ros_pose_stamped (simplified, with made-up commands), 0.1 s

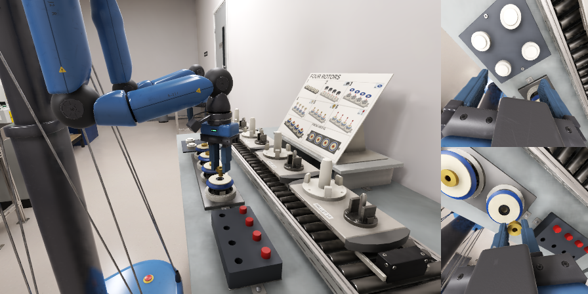R 391 -184 68, 0 -1 -100, 71 -70 1, 26. L 389 339 90, 0 0 -100, 72 -70 0, 94. Base. Camera 282 -776 322, 17 93 -31, 98 -19 -3
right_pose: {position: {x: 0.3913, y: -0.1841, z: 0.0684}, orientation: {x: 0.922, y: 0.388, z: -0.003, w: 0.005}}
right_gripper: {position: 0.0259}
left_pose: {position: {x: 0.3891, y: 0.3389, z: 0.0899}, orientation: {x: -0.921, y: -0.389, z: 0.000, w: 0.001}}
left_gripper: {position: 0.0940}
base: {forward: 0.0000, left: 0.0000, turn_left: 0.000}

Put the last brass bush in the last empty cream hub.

right_pose: {position: {x: 0.3944, y: -0.1609, z: 0.0609}, orientation: {x: 0.922, y: 0.387, z: 0.000, w: 0.001}}
right_gripper: {position: 0.0139}
left_pose: {position: {x: 0.3892, y: 0.3387, z: 0.0899}, orientation: {x: -0.921, y: -0.389, z: -0.001, w: 0.000}}
base: {forward: 0.0001, left: 0.0002, turn_left: 0.000}
